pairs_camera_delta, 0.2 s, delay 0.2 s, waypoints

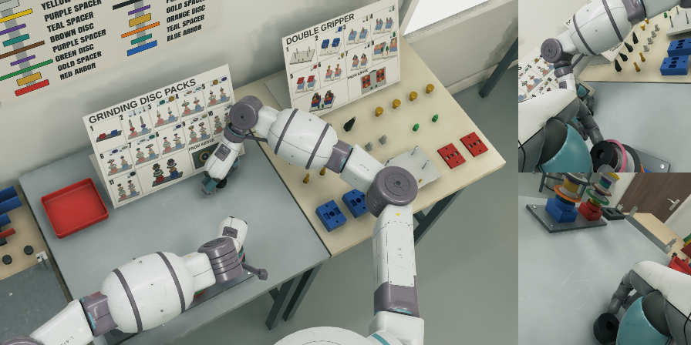R -117 29 1888, -12 48 87, -64 64 -44, 28, tips 24 24 133, 24 92 135, 8 54 92. L -72 201 1631, -12 48 87, -15 86 -49, 16, tips 25 -32 133, 26 -83 135, 9 -54 80. Base. Camera 1676, 11 -48 -87

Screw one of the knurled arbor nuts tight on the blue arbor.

R: position x=+0 y=+0 z=+0 rotation rx=-0.1 ry=+0.0 rz=+0.0 grip=-1 middle middle_x=+0 middle_y=+0 middle_z=+0 | L: position x=+0 y=-1 z=+1 rotation rx=-2.1 ry=+10.1 rz=+16.7 grip=-14 thumb thumb_x=+1 thumb_y=-16 thumb_z=-6 index index_x=+3 index_y=+18 index_z=-8 middle middle_x=+0 middle_y=-1 middle_z=-1 | base forward=+0 left=+0 turn_left=+0.0
